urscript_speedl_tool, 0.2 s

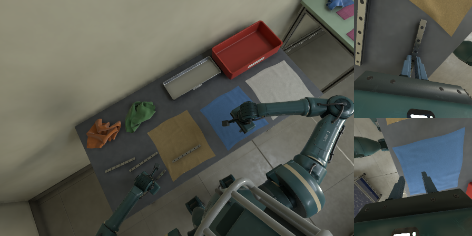R 208 990 266, 0 100 0, -51 0 86, 45. L -220 1116 4, 1 100 0, 73 0 -68, 11. Base. Camera 1133, -8 95 30, 100 9 0

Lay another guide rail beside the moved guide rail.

speedl(in_tool([0.000, 0.000, 0.000, 0.00, 0.00, 0.00]), a=5) # right
rq_move(151) # right
speedl(in_tool([0.006, -0.001, -0.029, 0.00, 0.00, 0.00]), a=5) # left
rq_move(254) # left
set_base([0.000, 0.000, 0.00])
